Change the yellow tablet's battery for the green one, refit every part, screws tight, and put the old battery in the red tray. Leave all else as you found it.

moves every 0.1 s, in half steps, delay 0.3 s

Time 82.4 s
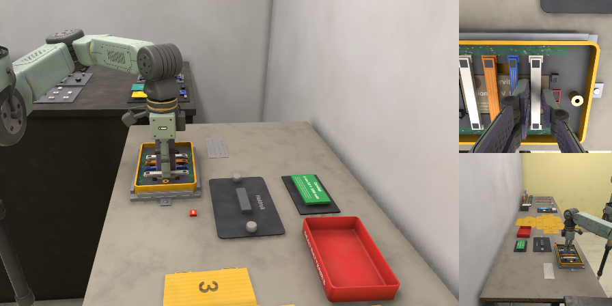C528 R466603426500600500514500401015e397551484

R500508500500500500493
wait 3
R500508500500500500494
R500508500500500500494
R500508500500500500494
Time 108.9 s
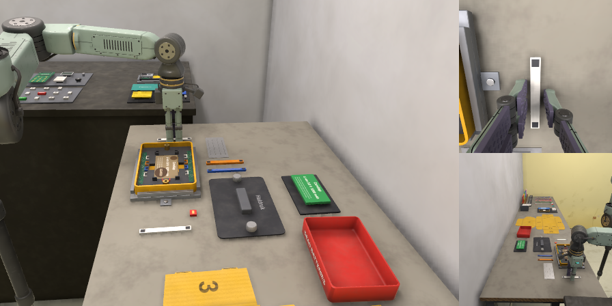C528 R463607481500600500486500599021e372544481

R502474435498564488500e486518500
R502484423498574488500
R505486418496580488500
R505490416492582489500
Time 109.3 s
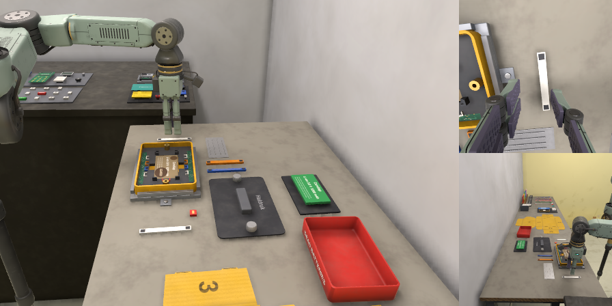C528 R463598476503600500504500600043e371541480

R505494418490582489500
R504498414488582490500
R503500416489580492500
R502504423487576494500
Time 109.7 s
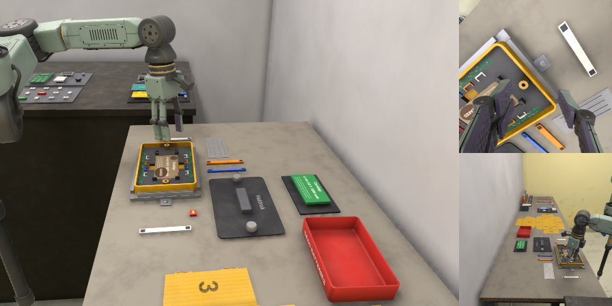C528 R464595459510599493557500582057e370546481

R501512431487568496500
R501522455492544499500
R501530480496520501500
R501526494498506500500
